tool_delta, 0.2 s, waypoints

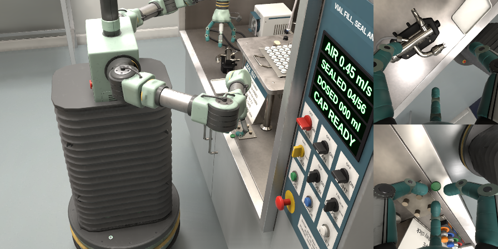R 195 1070 1308, 0 100 0, -67 0 74, 30, tips 0 -23 133, 19 12 132, -20 11 133. L 169 948 1834, -2 97 -24, -7 -24 -97, 121, tips 0 68 147, 59 -34 147, -59 -34 147. Base. Camera 1093, 1 62 78, 100 -1 0

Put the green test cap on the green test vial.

R500500507500500500499t500500500i500500500m500500500 L500500500t500500499i500501500m500500500 B500500500
